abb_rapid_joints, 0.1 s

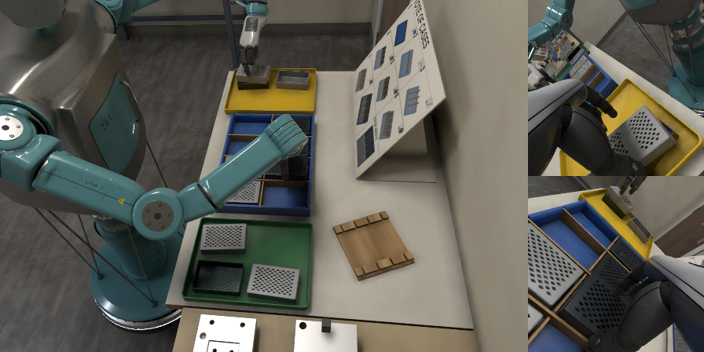R joints 70 13 -49 68 77 -82 -50, 562 -31 49, 1 0 -100, 0 100 0, 43, tips 16 6 125, 15 83 125, 6 45 63. L joints 66 71 -56 96 116 -84 -76, 430 338 78, 0 0 -100, 13 99 0, 48, tips 15 -4 124, 15 -89 125, 7 -43 75. Torso joints 267. Base. Camera 647 -716 826, -13 63 -76, 99 11 -8
T_ROB_R: MoveAbsJ [69.9,12.8,-48.5,67.7,77.2,-82.1,-50.0], vmax, fine, tool0;
T_ROB_R: g_MoveTo 42.7;
T_ROB_R: Set_thumb [15.5,6.1,124.6];
T_ROB_R: Set_index [15.3,82.9,125.2];
T_ROB_R: Set_middle [6.5,44.6,62.8];
T_ROB_L: MoveAbsJ [66.4,70.5,-56.2,96.0,115.5,-84.0,-76.0], vmax, fine, tool0;
T_ROB_L: g_MoveTo 47.7;
T_ROB_L: Set_thumb [15.2,-3.6,124.4];
T_ROB_L: Set_index [15.4,-89.3,125.4];
T_ROB_L: Set_middle [6.5,-43.4,74.5];
Set_torso [266.6];
Set_base [0.0,0.0,0.0];

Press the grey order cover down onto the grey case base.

T_ROB_R: MoveAbsJ [70.1,12.7,-48.5,67.4,77.2,-82.1,-50.1], vmax, fine, tool0;
T_ROB_R: g_MoveTo 27.2;
T_ROB_R: Set_thumb [15.7,18.0,124.4];
T_ROB_R: Set_index [16.1,72.0,124.5];
T_ROB_R: Set_middle [6.5,44.7,62.9];
T_ROB_L: MoveAbsJ [66.4,70.6,-56.2,96.1,115.5,-83.9,-76.0], vmax, fine, tool0;
T_ROB_L: g_MoveTo 47.8;
T_ROB_L: Set_thumb [15.1,-4.2,124.3];
T_ROB_L: Set_index [15.4,-89.4,125.3];
T_ROB_L: Set_middle [6.0,-43.4,74.3];
Set_base [0.1,0.0,0.0];
